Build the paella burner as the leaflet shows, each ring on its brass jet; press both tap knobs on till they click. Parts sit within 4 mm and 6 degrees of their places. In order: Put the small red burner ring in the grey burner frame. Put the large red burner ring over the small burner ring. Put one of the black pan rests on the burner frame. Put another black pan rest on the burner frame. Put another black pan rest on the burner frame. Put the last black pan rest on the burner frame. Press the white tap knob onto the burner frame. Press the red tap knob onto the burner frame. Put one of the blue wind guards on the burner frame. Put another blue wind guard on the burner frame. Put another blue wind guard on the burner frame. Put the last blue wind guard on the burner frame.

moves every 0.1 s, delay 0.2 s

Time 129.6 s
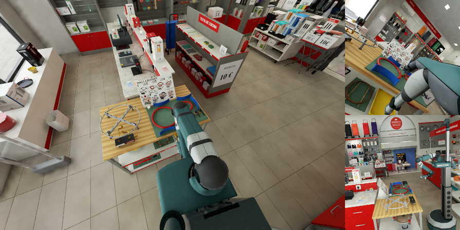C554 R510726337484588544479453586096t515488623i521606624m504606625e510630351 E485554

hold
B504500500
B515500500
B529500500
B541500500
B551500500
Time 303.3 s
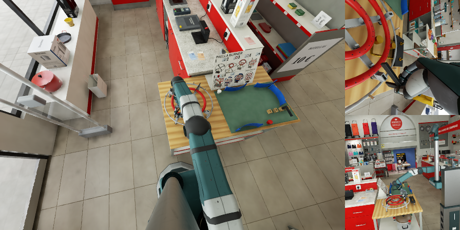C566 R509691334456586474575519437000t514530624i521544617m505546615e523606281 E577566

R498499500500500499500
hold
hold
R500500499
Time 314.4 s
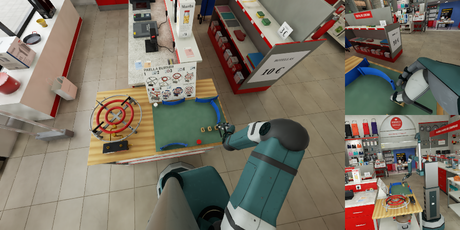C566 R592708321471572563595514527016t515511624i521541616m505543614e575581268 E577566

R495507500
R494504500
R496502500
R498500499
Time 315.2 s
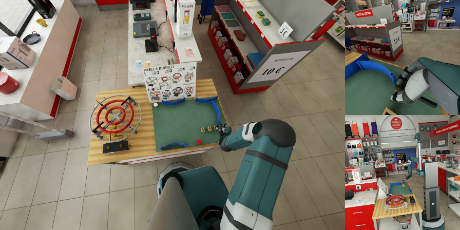C566 R590715321470572563595515528016t515511624i520542616m505543614e574587271 E577566

Rt498520500
Rt500525498i501499501
Rt502524496
Rt503528492i500497498m500499499
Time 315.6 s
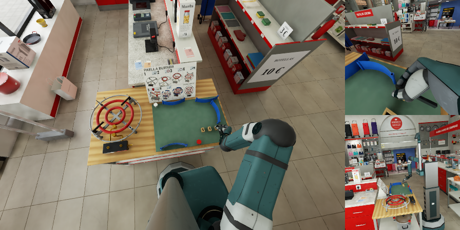C566 R590715321470572563595515528002t514526625i520543617m505543614e575587271 E577566

Rt502528491i499494496m500497498
Ri499491493m500494496
Rt501526490i498488491m500491494
Rt500526490i497486489m501489492
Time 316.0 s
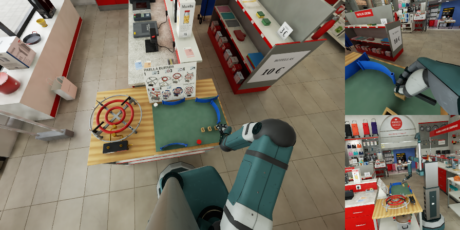C566 R590715321470572563595515528000t515531625i521545618m505546616e575587271 E577566

Ri499486489m502488491
hold
hold
hold
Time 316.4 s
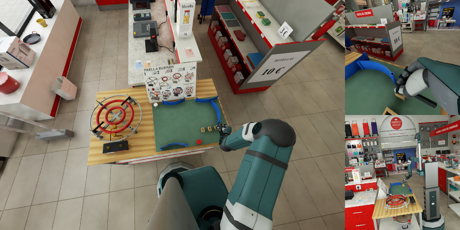C566 R589715321470572563595515528000t515530625i520544616m505545615e574587271 E577566

hold
R501499499
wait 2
R501493499
R501487499
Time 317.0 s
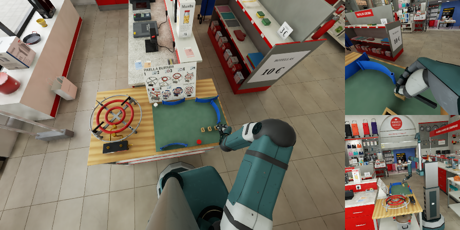C566 R590715321471572563595515528000t514529625i520543616m504544615e575587271 E577566

R501480499
R501476499498499500500
R501475498491493496500
R501478496483486492500
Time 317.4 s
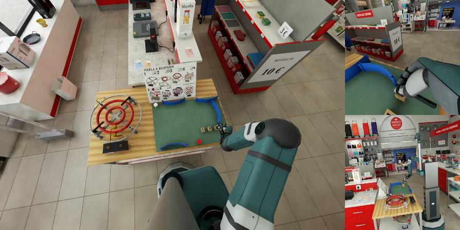C566 R590710321471572563595514528000t514529625i520543616m504544615e574583269 E577566

R502482494479480490500
R503487492477477490500
R503490491477476491500
R503491489478475493500
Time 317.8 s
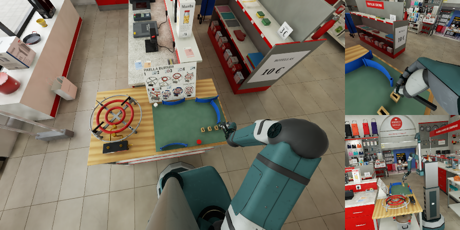C566 R590701319469586540590512542000t514529625i520543616m505543615e572569263 E577566

R503492487478474495500
R503493486479473496500
R504493486480472498500
R504493486481472499500
